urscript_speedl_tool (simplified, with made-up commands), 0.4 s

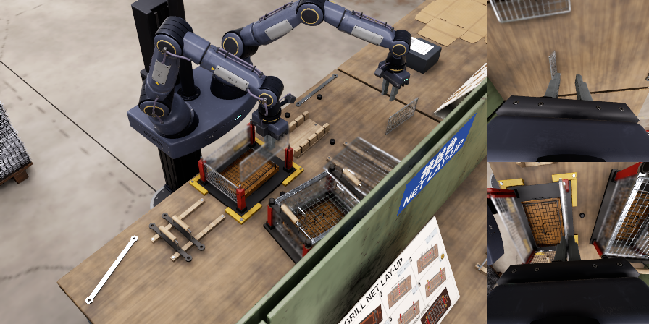R 39 1213 1150, 0 100 -1, 72 0 -70, 4. L 480 1274 1445, 0 100 0, -56 0 83, 30. Base. Camera 1430, -3 75 66, 100 4 0

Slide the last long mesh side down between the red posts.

right: speedl(in_tool([0.001, 0.000, 0.000, 0.00, 0.00, 0.00]), a=5)
right: rq_move(255)
left: speedl(in_tool([-0.052, -0.016, 0.035, -0.01, -0.01, -0.23]), a=5)
left: rq_move(186)
set_base([0.000, 0.000, 0.000])
